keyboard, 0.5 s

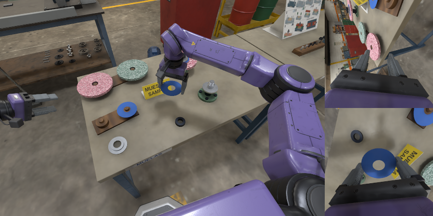R 40 446 456, 0 100 0, -94 0 35, 91. L -442 457 378, 54 53 65, -44 84 -32, 52. Base. Head -17 52. Camera 570, 0 79 61, 100 0 0

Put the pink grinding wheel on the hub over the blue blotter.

R> d111 w40 e13 x8 L> d14 f23 w60 i11 q7 l14
